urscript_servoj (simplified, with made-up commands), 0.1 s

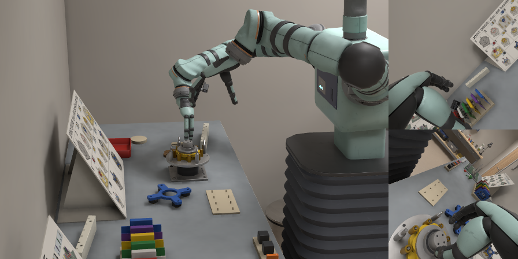R joints 51 70 -57 96 133 -70 -46, 447 -254 143, 0 0 -100, 4 100 0, 44, tips 13 11 105, 18 67 106, 4 68 106. L joints 100 88 -70 126 110 -91 91, 437 239 405, 0 0 -100, -100 0 0, 81, tips 13 10 103, 18 -89 104, 3 -90 105. Torso joints 306. Base. Camera 646 1688 859, -11 -94 -34, -99 11 0
right: servoj([0.8887, 1.2296, -0.9910, 1.6701, 2.3178, -1.2206, -0.8001])
right: rq_move(115)
right: set_thumb([0.013, 0.011, 0.105])
right: set_index([0.018, 0.067, 0.106])
right: set_middle([0.004, 0.068, 0.106])
left: servoj([1.7399, 1.5427, -1.2249, 2.2017, 1.9243, -1.5956, 1.5903])
left: rq_move(0)
left: set_thumb([0.013, 0.010, 0.103])
left: set_index([0.018, -0.089, 0.104])
left: set_middle([0.003, -0.090, 0.105])
set_torso([0.306])
set_base([0.000, 0.000, 0.0000])

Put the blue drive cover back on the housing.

right: servoj([0.8917, 1.2328, -0.9895, 1.6735, 2.3229, -1.2251, -0.7953])
right: rq_move(114)
right: set_thumb([0.013, 0.010, 0.105])
set_base([0.000, 0.000, 0.0002])
